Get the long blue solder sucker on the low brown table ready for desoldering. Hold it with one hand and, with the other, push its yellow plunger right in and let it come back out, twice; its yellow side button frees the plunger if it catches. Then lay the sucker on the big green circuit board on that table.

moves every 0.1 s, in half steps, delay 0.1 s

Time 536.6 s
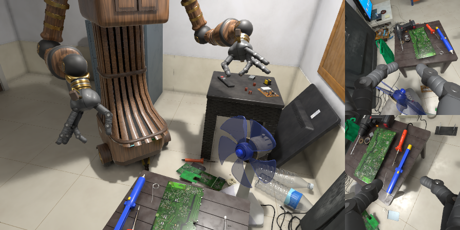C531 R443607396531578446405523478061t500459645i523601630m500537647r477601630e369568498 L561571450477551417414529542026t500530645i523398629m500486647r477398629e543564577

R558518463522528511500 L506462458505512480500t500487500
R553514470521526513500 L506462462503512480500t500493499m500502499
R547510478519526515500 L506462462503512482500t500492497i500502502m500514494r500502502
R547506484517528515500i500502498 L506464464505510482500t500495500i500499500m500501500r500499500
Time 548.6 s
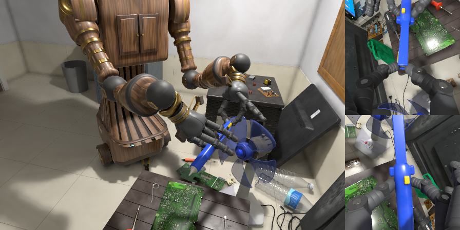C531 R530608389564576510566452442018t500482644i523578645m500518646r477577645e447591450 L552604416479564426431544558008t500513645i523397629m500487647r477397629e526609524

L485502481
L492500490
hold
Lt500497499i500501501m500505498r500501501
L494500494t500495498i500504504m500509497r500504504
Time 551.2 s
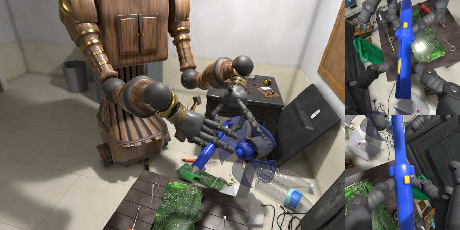C531 R531608390571571506561444444018t500482644i523578645m500518646r477577645e445594453 L546605408470569434423523559041t500530645i523399631m500472646r477399631e524604514

R498500502493502488500 L487502477521494527500i500499499r500499499
R498500502491502488500 L487502475521494527500i500499499r500499499
R500500502491502488500 L487502475521496525500
R498502502493502488500 L487502477523496525500
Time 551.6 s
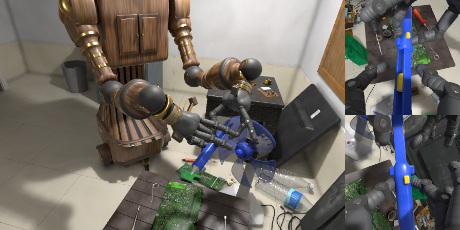C531 R531608390577564500554434448018t500482644i523578645m500518646r477577645e442599457 L543605403458571444418497558044t500531645i523398629m500470646r477398629e528598506

R498500500491502486500 L487502477521494527500
R500500500491504486500 L487500477521494527500
R500500502491504488500 L487502477521496525500
R498500502491502488500 L487502475521496525500
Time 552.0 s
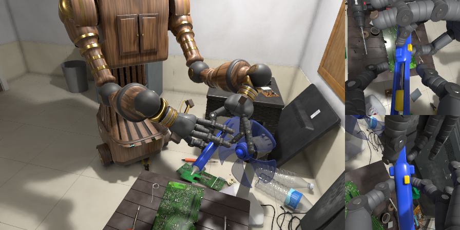C531 R531608390584555493545425452018t500482644i523578645m500518646r477577645e439603463 L539606397444570456420468551044t500531645i523398629m500470646r477398629e533587496

R498502502493502488500 L487502475521494527500
R498500500493502488500 L487502477519494525500
R500500502492502490500 L489502483517496521500
R500500502494502492500 L493500488513498515500
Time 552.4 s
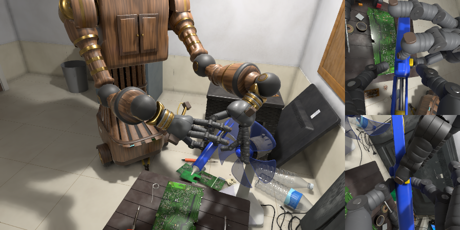C531 R531609390588547489538419456018t500482644i523578645m500518646r477577645e437606465 L536607393433565463426448542044t500531645i523398629m500470646r477398629e536579491

L496500494
R498498500 L498500498500500502500
hold
hold
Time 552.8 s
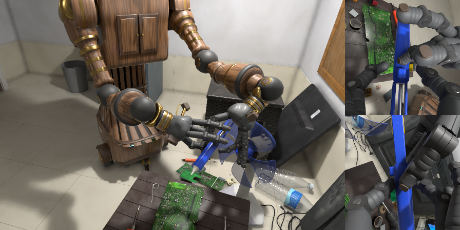C531 R531609390589545488536417457018t500482644i523578645m500518646r477577645e436607467 L535607392430562465429442540044t500531645i523398629m500470646r477398629e537574488

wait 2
L500498500502498498500t500495500m500504500
hold
Lm500504500
Lt500495500m500504500
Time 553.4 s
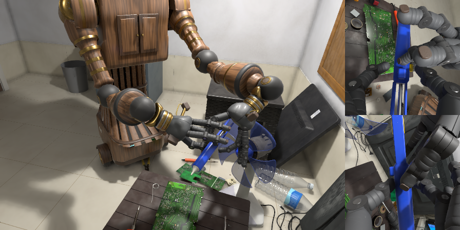C531 R531609390589545488536417457018t500482644i523578645m500518646r477577645e436607467 L535607391431563465428443539038t500529645i523398629m500473646r477398629e537574488

L500500500500498498500t500495500m500504500
Lm500504500
L500500500500500500500t500501500m500504500
L500500500m500504501
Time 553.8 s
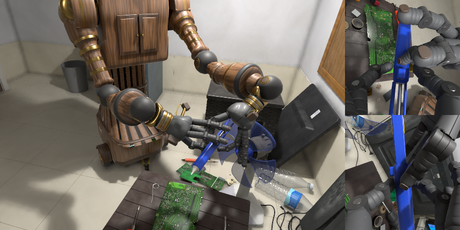C531 R531609390589545488536417457018t500482644i523578645m500518646r477577645e436607467 L535607391432564465427443538030t500525645i523398629m500477646r477398629e537575489

Lm500504501
Lm500504500
Lt500494498m500508497
Lt500481494i500505504m500525489r500505504
Lt500471488i500506505m500538478r500506505
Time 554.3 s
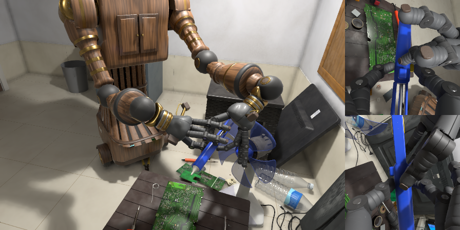C531 R531609390589545488536417457018t500482644i523578645m500518646r477577645e436607467 L535607391431564465427443538026t500526645i523398629m500482646r477398629e537574488

Lt500469486i500506505m500541474r500506505
Lt500471486i500506505m500542473r500506505
Li500506505r500506505
Lt500472487i500507505r500507505
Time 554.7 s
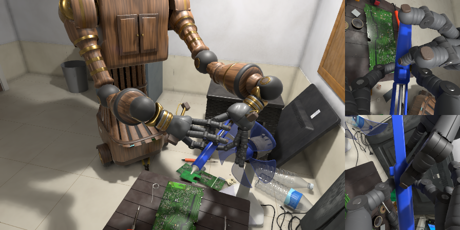C531 R531609390589545488536417457018t500482644i523578645m500518646r477577645e436607467 L535607391432564465427443538021t500521644i523405636m500483646r477405636e537574488

L500496502i500507504r500507504
hold
Li500506503r500506503
Li500507504r500507504
hold
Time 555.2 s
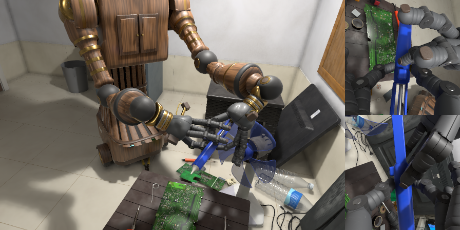C531 R531608390589545488536417457018t500482644i523578645m500518646r477577645e436607467 L535607391432564465427443538020t500521644i523414641m500483646r477414641e537575488

Lt500485495i500501501m500524490r500501501
L502496502t500501500i500496497m500501500r500496497
L502496504t500501500m500499500
L502498504t500502499i500497498m500499499r500497498
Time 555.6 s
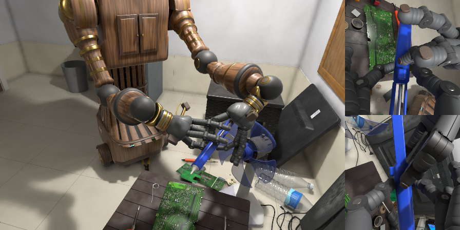C531 R531609390589545488536417457018t500482644i523578645m500518646r477577645e436607467 L535607391431564465427443538024t500523644i523417643m500481647r477417643e537575489

R500498500500500502500 L506498508498500496500t500502499m500499499
R500498500502498504500 L509496514494502490500t500504500i500494497m500496499r500494497
R502496500506498506500 L513494523487504483500t500505501i500490494m500495500r500490494
R500496500508498510500 L521494533481504479500t500503501i500489492r500489492
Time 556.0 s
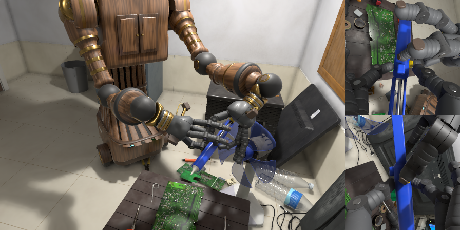C531 R531609390588546489538418456018t500482644i523578645m500518646r477577645e436606466 L537606393434566464425447540031t500526644i523413640m500478646r477413640e536578490

R500496500507498512500 L524492539481504475500t500501500i500490492r500490492
R502496500507498512500 L524492541479506473500i500493494r500493494
R502498500509496512500 L524492541479506473500i500495496r500495496
R500496498509496512500 L524492543479506475500
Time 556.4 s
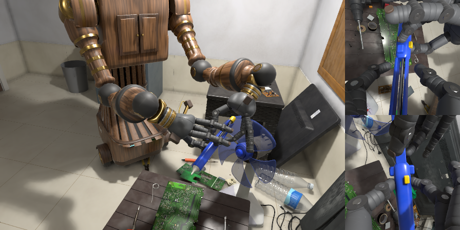C531 R531609390584554493545424452018t500482644i523578645m500518646r477577645e439604463 L542605401445571455419469549037t500528644i523401632m500474646r477401632e534589499

R500496498509498514500 L524492543479506475500i500498499r500498499
R500496500507498514500 L526492541479506473500
R502498500507498512500 L524492541479506473500
R500498498509498512500 L524494541479506475500
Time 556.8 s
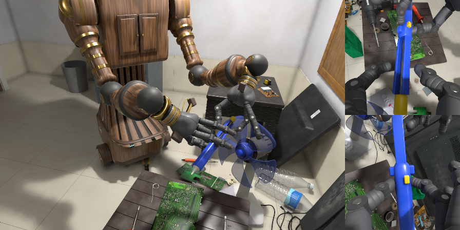C531 R531608390578563499554433449018t500482644i523578645m500518646r477577645e442600458 L548603410458573445417494556037t500528644i523397629m500474646r477397629e533598509

R500496500509496512500 L524494541481506475500
R502496500507496512500 L524492541481506475500
R502496498507498512500 L524492541479506475500
R500498498509498512500 L524494543479508473500
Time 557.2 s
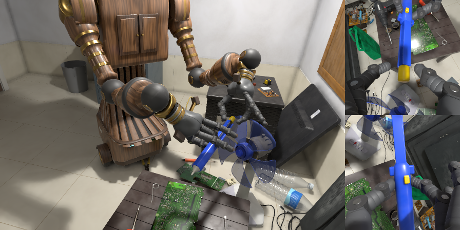C531 R531608390570571506562443445018t500482644i523578645m500518646r477577645e445594453 L555602421472570434422523558037t500528644i523397629m500474646r477397629e535606524

R500498500508498510500 L522494539481506475500
R500496500506498508500 L517494529485504481500
R500498500504498506500 L509496518490504490500
R500498500 L504498506496502496500
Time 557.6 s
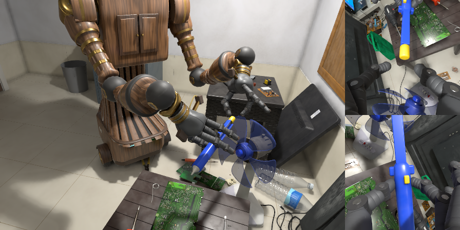C531 R531608390565575511566451443018t500482644i523578645m500518646r477577645e447591451 L559600428480565427429542557037t500528644i523397629m500474646r477397629e537609534

hold
hold
hold
L500500500t500493500m500508500
Lt500489500m500512500
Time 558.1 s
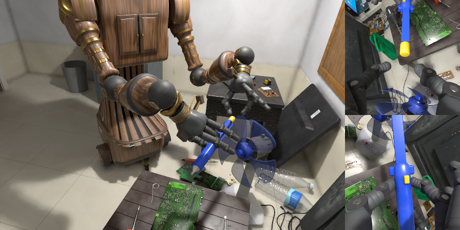C531 R531608390564576511567452443018t500482644i523578645m500518646r477577645e448590450 L559600428480564426431544557036t500528644i523397629m500474646r477397629e537609535

R500498500 L498502498t500489501m500512500
Lt500489501m500505500
L498500498498500500500t500496500m500505500
L498500498t500495500m500504500
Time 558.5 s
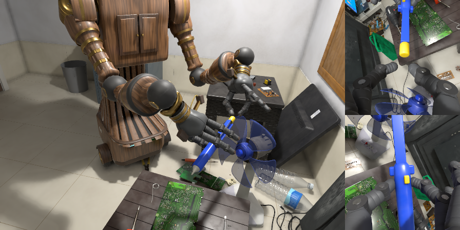C531 R531608389564576511567452443018t500482644i523578645m500518646r477577645e448590450 L559601428480564426431544557015t500518645i523397629m500485647r477397629e537610535

L498502498t500493497i500501501m500511496r500501501
L498502498t500497500i500500499m500502500r500500499
L498500498t500493497i500501501m500510496r500501501
L498500498t500502501i500499499m500497502r500499499
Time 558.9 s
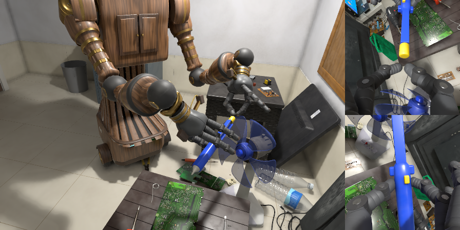C531 R531608389564576511567452443018t500482644i523578645m500518646r477577645e448590450 L559601427480564426431545557001t500512644i523398630m500492645r477398630e536610535

L498500498498498500500t500502501i500497497r500497497
Li500498498r500498498
L498500500i500498498r500498498
Li500497497r500497497
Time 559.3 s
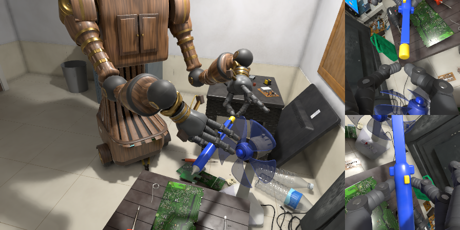C531 R531608389564576511567452443018t500482644i523578645m500518646r477577645e448590450 L559601427481563425430545556004t500512644i523399631m500490647r477399631e535610535

L498500498i500497497r500497497
L496500496
L492502490
L487502481
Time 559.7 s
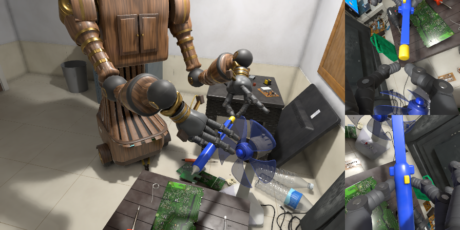C531 R531608389564576511567452443018t500482644i523578645m500518646r477577645e448590450 L558602426481563425430545556005t500512645i523399631m500490647r477399631e534610533

L485502477
L483504477
L483504477m500499500
L483504475
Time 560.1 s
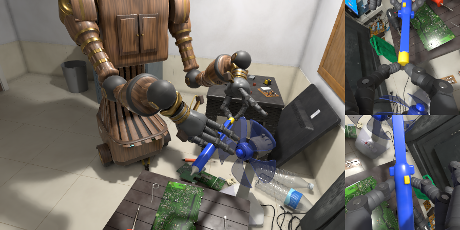C531 R531608389564576511567452443018t500482644i523578645m500518646r477577645e447590450 L555603422481563425430545556005t500512645i523399631m500490647r477399631e530610529

L481504473
L481504473t500501501
L481504475
L481504475t500502501
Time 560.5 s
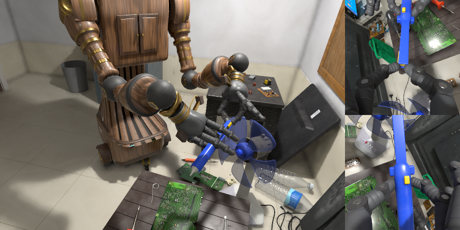C531 R530608389564576511567452443018t500482644i523578645m500518646r477577645e447590450 L552604417481564425430545556005t500512644i523399631m500488647r477399631e525610525

L485502481t500501501
Lm500502500
hold
hold
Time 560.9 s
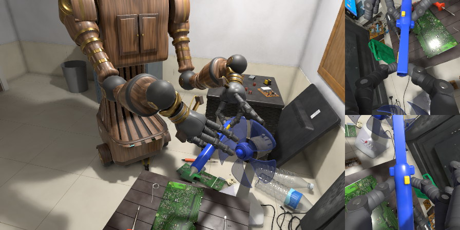C531 R530608388564576511567452443018t500482644i523578645m500518646r477577645e447590450 L550604415481564425430545556008t500514645i523399631m500488647r477399631e522609522

L491502488t500499500m500503500
L487504481
L485504477
L485502477t500498500
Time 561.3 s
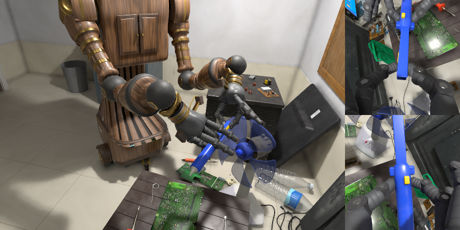C531 R530608388564576510567452443018t500482644i523578645m500518646r477577645e447590450 L549604413481564425430545556008t500514645i523399631m500488647r477399631e521609521

L483502479
L485502479
L489502483m500504499
Lt500497499
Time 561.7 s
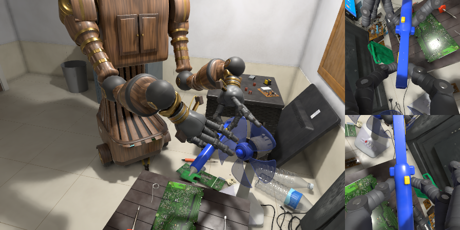C531 R530608388564576510567452443018t500482644i523578645m500518646r477577645e447590450 L547605410481564425430545556009t500514645i523399631m500488647r477399631e519608518

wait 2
L498498500t500506499m500495499
L504496510t500517499m500485499
L507496514t500521499m500480499
L507496514500500502500m500486500
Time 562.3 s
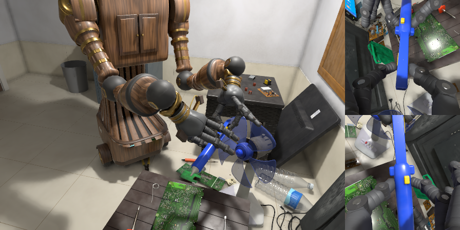C531 R531608389564576511567452443018t500482644i523578645m500518646r477577645e447590450 L547605411481563425430545556020t500519645i523399631m500482646r477399631e519609519

R500500500498500498500 L502498504504498506500t500507500m500494500
R500500500496502494500 L496500492509498512500t500501500
R498500502494502490500 L491500482515496521500
R498498500493502488500 L489500477519494525500m500501501
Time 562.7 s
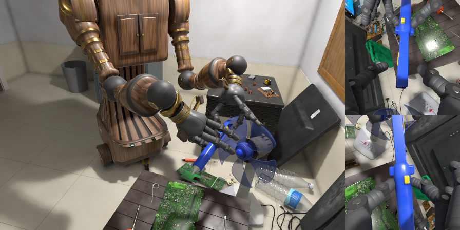C531 R531608390566575510565450444018t500482644i523578645m500518646r477577645e447591451 L548604412478565427428539557046t500533644i523399631m500469646r477399631e521608519

R498500502491502488500 L487500475521494527500t500499501
R498500502491502488500 L487500475521494527500
R498500502493502488500 L489500477521494527500t500499500
R498500500491502486500 L489502477521496525500
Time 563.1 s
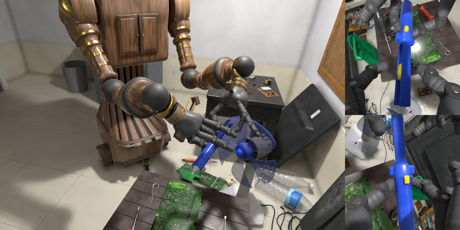C531 R531608390573569504559440446018t500482644i523578645m500518646r477577645e444596455 L545605406468570436419515557045t500532645i523399631m500470647r477399631e525602510

R500500500491504486500 L487502475521496525500
R498500502493504488500 L485500475521494527500
R498500502493502488500 L487500477521494527500
R498502502491502488500 L489502477521496527500
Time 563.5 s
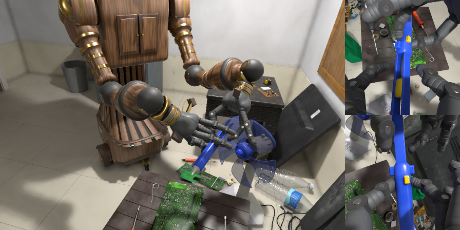C531 R531608390579561498552431449018t500482644i523578645m500518646r477577645e441600459 L541606401455572447417488554044t500532645i523399631m500470647r477399631e529595502

R500502502491502488500 L487502477521496527500
R500500502491502488500 L487502477521494527500
R498500502493502488500 L487502475519494525500
R498500500493502488500 L489502475519496525500
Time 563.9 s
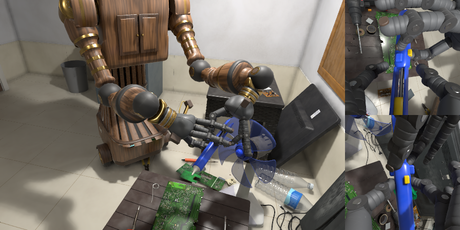C531 R531609390585553493544423454018t500482644i523578645m500518646r477577645e438604463 L538606396442569457420462547044t500532645i523399631m500470647r477399631e533586495

R498502500492502490500 L489502481517498521500
R500500500494502492500 L493502488511498515500
R500498502 L496500494506498508500
hold
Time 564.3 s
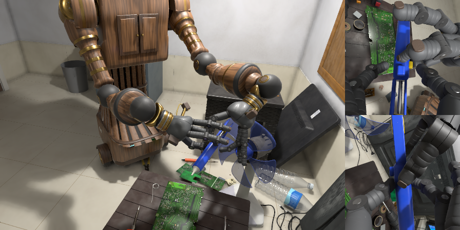C531 R531609390588545489537418457018t500482644i523578645m500518646r477577645e436606466 L536607392432564464427444540044t500532645i523399631m500470647r477399631e536576490

L500498500
hold
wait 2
Lt500495500i500498498m500506499r500498498
L500500498502498502500
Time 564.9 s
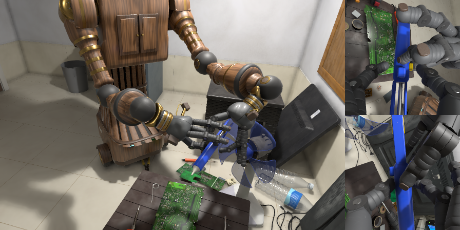C531 R531609390589545489537417457018t500482644i523578645m500518646r477577645e436606466 L536607392431563464427443539044t500532645i523399631m500470647r477399631e537576489

Lm500505500
L500498500502500500500t500495500m500504500
Lt500495500m500504500
Lm500505500
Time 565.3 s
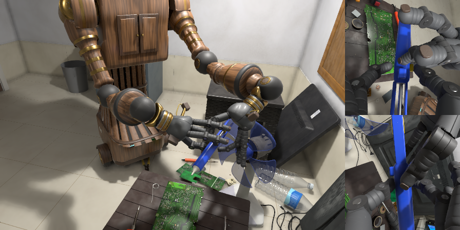C531 R531609390589545489537417457018t500482644i523578645m500518646r477577645e436606466 L536607392431563464427442538033t500527645i523400632m500476647r477400632e537575489

Lt500501500m500505500
L500500500m500501500
Lt500488496i500499499m500516494r500499499
Lt500475491i500501501m500531485r500501501
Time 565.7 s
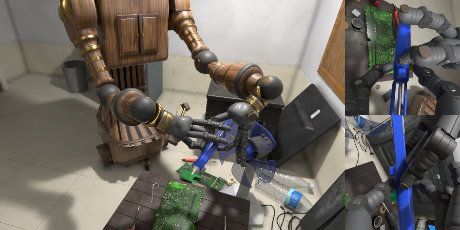C531 R531609390589545489537417457018t500482644i523578645m500518646r477577645e436606466 L536607391431563464427442538029t500526645i523400632m500480647r477400632e537575489

Lt500468485i500505504m500541475r500505504
Li500506505r500506505
Lt500471486i500507505m500541475r500507505
Li500506504r500506504
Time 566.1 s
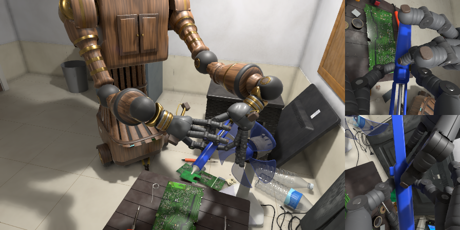C531 R531609390589545489537417457018t500482644i523578645m500518646r477577645e436606466 L536607391431563464427442538020t500520644i523405635m500482645r477405635e537575489

Lt500478491i500503502m500533483r500503502
Lt500493498i500498499m500512496r500498499
L502498502t500501500i500496497m500499500r500496497
L502498504t500502500m500498500
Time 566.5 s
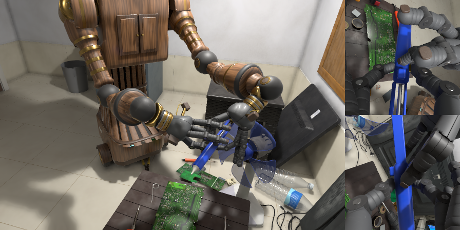C531 R531609390589545489537418457018t500482644i523578645m500518646r477577645e436606466 L536607391431563464427442538021t500521644i523409638m500482646r477409638e537575489

R496500496 L506498506t500501499m500498499
R483506471498498498500 L517492523t500502499m500498499
R466514446 L532486542t500512500i500495497m500487500r500495497
R451518428 L543480556t500521501i500494495m500478501r500494495
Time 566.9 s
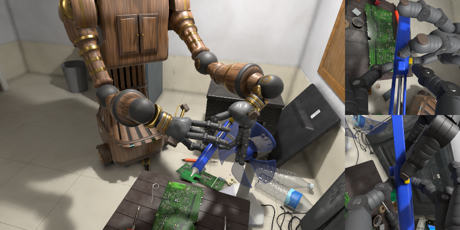C531 R529609387589545489537417458018t500482644i523578645m500518646r477577645e434606464 L537606394431563464427442537029t500525644i523406636m500478646r477406636e538577490

R446518419504504500500 L551476566t500517501i500493495r500493495
R451520434510516498500 L555476573i500495496m500489500r500495496
R462524454516526499500 L553476569t500505500i500497497m500497500r500497497
R477526477520530499500 L542480554
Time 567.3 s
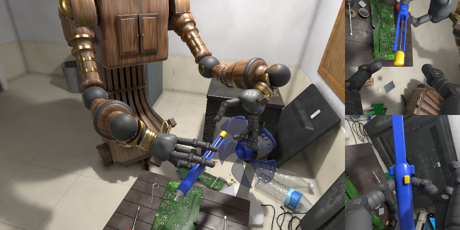C531 R518614371589544487534418453018t500482644i523578645m500518646r477577645e425603452 L549602408432564464427443537067t500542645i523399631m500458647r477399631e544584500

R486522491520532497500 L528486539i500499499r500499499
R490518498520532499500 L513492521
R490516500520530501500 L504498506
R490512500520530499500
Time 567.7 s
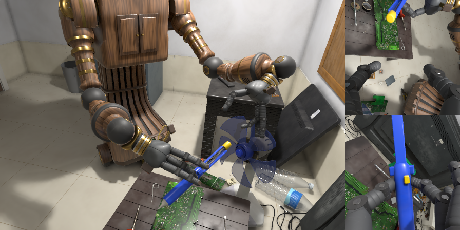C531 R514619367584547473519427434018t500482644i523578645m500518646r477577645e423606456 L555598417431563464427442537069t500544645i523397629m500457647r477397629e549586506

R490510500520532499500
R492506498522530501500
R492506498522530501500
R492508498522530501500
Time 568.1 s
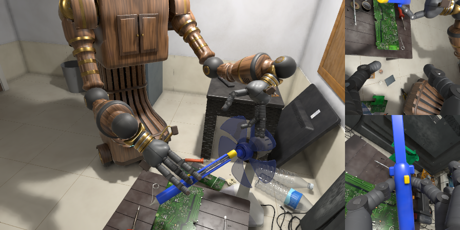C531 R512622367577552462502439421018t500482644i523578645m500518646r477577645e424608461 L555599417431563464427442537069t500544645i523397629m500457647r477397629e549586506

R492508498522530501500
R494506496522530501500
R494508496522530501500
R494508494522530501500
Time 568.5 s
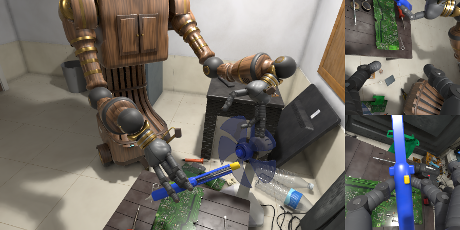C531 R510624366567559455483454413018t500482644i523578645m500518646r477577645e428608464 L555599417431563464427442537069t500544645i523397629m500457647r477397629e549586506

R494510496522530501500
R494510496522530501500
R494510496520530499500
R496510496520530499500
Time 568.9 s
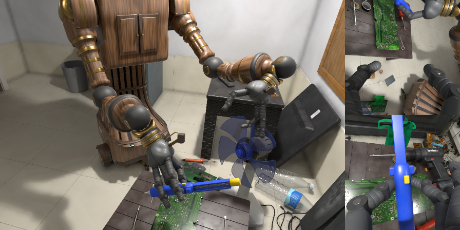C531 R508627364554569452460470413018t500482644i523578645m500518646r477577645e433606464 L555599417431563464427442537069t500544645i523397629m500457647r477397629e549586506

R496514498520530501500
R496512498520530501500
R496512498520532499500
R496512500518532499500
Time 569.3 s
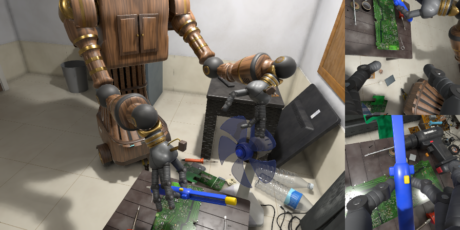C531 R507630364544575451443482420018t500482644i523578645m500518646r477577645e436605463 L555599417431563464427442537069t500544645i523397629m500457647r477397629e549586506

R498512500518532501500
R498512500518532501500
R498512502518532501500
R498512504516532501500
